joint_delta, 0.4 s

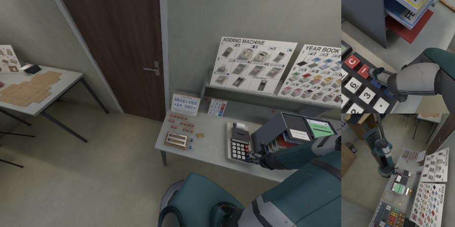R joints 14 41 127 -3 56, 476 -68 59, 2 51 -86, 42 -79 -46, 0, tips 64 45 113, 20 41 118, 5 38 105. Torso joints 708. Base. Camera -4 218 850, 46 36 -81, 62 -79 0

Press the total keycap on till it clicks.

R499469511522500500t499500501i499520508m500500500
